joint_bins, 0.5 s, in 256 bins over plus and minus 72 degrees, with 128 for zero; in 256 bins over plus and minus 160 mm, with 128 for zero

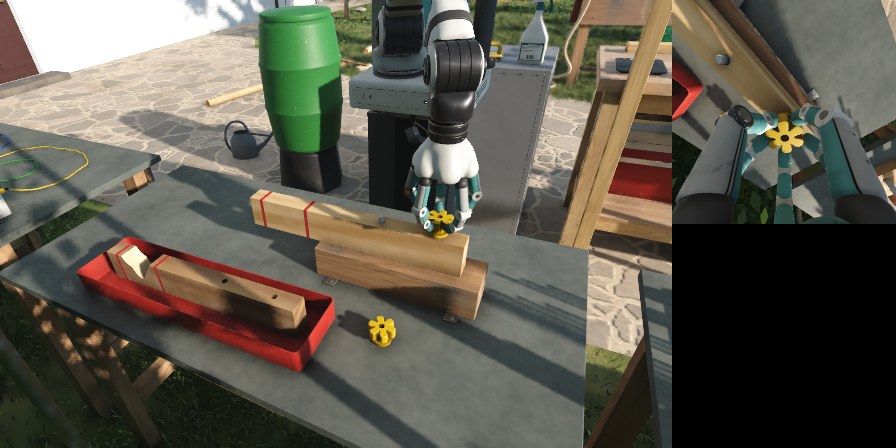R joints -27 35 94 0 51 -58, 568 263 178, -1 0 -100, 7 100 0, 40, tips 0 -24 146, 26 -9 147, 18 24 146, -17 25 146, -25 -8 146. Torso joints 719. Base. Camera 1178 403 584, -72 -41 -56, -46 89 -6

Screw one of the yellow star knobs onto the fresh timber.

128 128 129 128 127 229 41 128 127 129 128 128 128 127 128 128 128 128 128 128 128 128 128 128 128 128
